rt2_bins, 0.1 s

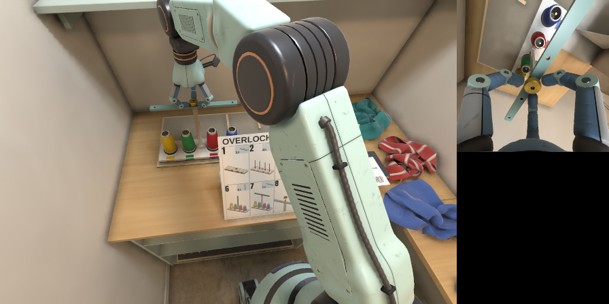R 562 247 265, -1 0 -100, -100 7 1, 31, tips 0 -24 132, 20 12 133, -21 12 132. Base. Camera 41 201 707, 58 -7 -81, -12 -99 0

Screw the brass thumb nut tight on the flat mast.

0 128 128 128 128 129 136 199 128 128 128 128 128 128 128 128 128 128 128 128
